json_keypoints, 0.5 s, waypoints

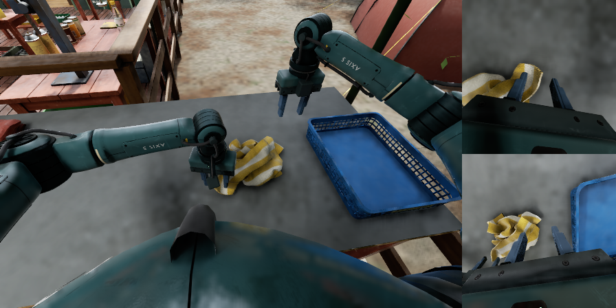R 541 -254 947, -1 -1 -100, 1 -100 1, 50. L 398 -9 828, -1 -1 -100, 28 96 -1, 46. Base. Head -8 50. Camera 105 -11 1300, 64 -9 -77, -14 -99 0
{"right": {"points": [541.4, -253.0, 1066.7, 540.3, -219.0, 946.4, 541.0, -288.9, 947.0]}, "left": {"points": [398.9, -8.1, 948.3, 407.3, 22.8, 828.0, 388.8, -41.1, 828.7]}, "base": [0.0, 0.0, 0.000], "head": [-0.141, 0.874]}

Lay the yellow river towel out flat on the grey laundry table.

{"right": {"points": [541.5, -253.3, 1066.8, 540.4, -219.3, 946.5, 541.1, -289.2, 947.1]}, "left": {"points": [398.9, -8.0, 931.9, 407.4, 22.9, 811.6, 388.8, -41.0, 812.3]}, "base": [-0.1, -0.1, 0.000], "head": [-0.140, 0.874]}
